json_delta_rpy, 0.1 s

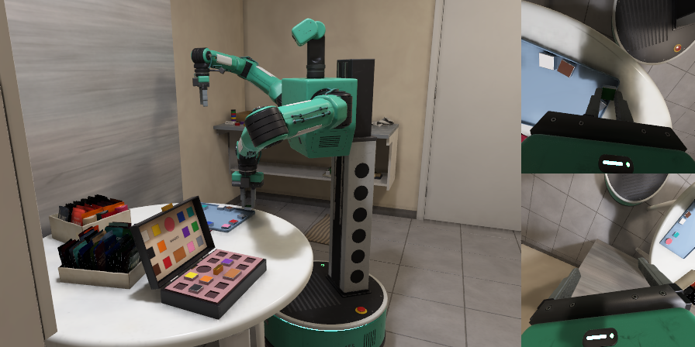R 468 -340 1107, 0 0 -100, 0 100 0, 110. L 371 149 765, 0 0 -100, -89 45 0, 25. Base. Camera 666 1563 1258, -23 -94 -25, -97 24 -1

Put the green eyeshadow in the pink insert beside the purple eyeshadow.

{"left": {"position": {"x": 4.6, "y": 15.9, "z": 5.1}, "grip": 0.18}}
